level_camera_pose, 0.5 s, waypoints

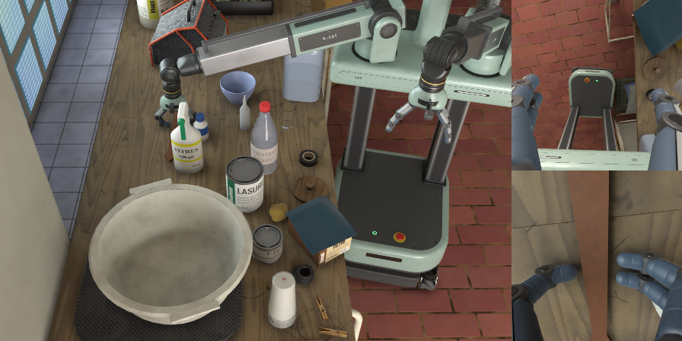R -270 1448 1569, 0 100 0, 100 0 -4, 41, tips 0 -30 130, 12 29 131, -12 28 131. L 423 1078 1155, 0 100 0, -98 0 22, 126, tips 0 75 145, 12 -74 147, -12 -74 147. Camera 1449, 0 73 69, 100 0 0
R433862642500600500600500496041t500500500i500500500m500500500 L606770539500600500402500522126t500500500i500500500m500500500

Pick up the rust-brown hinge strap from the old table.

R432863642500600500600500496031t500505500i500495499m500495500
